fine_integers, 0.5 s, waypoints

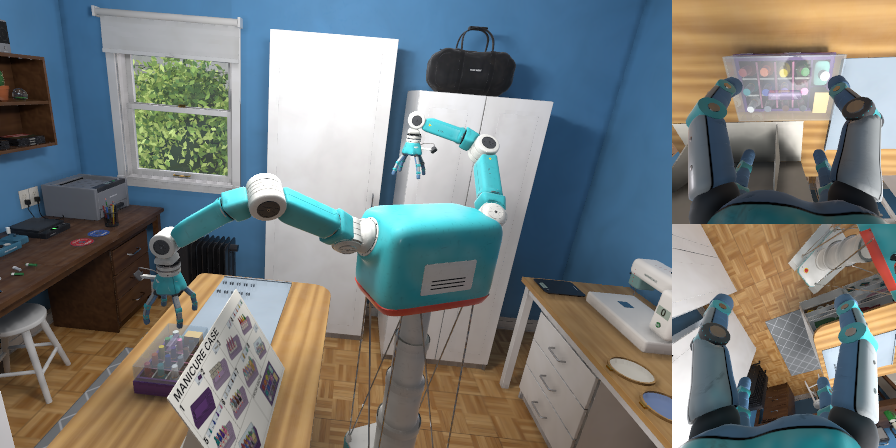R 394 -141 524, 0 0 -100, 0 100 0, 126, tips 0 -73 123, 72 0 123, 0 72 123, -72 0 123. L 46 790 200, 0 1 -100, 95 32 0, 116, tips 0 66 124, 63 0 124, 0 -63 124, -64 0 124. Base. Camera -978 747 824, 87 -37 -33, -36 -93 8
39410,-14129,52351,3,-31392,-24,12610,0,-7255,12322,7237,0,12328,0,7238,12328,-7237,0,12328,4603,79031,20006,-18257,-25508,-46,11551,0,6589,12369,6331,0,12382,0,-6302,12352,-6372,0,12382,0,0,0

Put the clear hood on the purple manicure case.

39431,-14100,52342,4,-31382,-22,12610,0,-7253,12323,7235,0,12329,0,7235,12329,-7235,0,12329,4687,79030,20874,-18261,-25529,0,12610,0,7318,12280,7277,0,12346,0,-7314,12314,-7276,0,12352,12,9,1
